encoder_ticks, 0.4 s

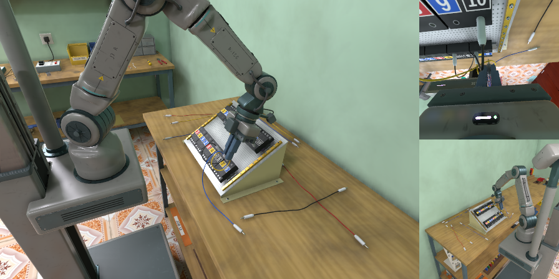R joints 28 27 9 109 -13 67 -13, 418 -169 130, -39 0 -92, 1 -100 0, 7. Torso joints 484. Base. Camera 124 -675 564, 35 76 -55, 91 -41 1
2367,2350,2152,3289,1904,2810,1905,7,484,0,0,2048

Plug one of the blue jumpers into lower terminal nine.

2366,2362,2154,3283,1903,2803,1909,0,484,0,0,2048
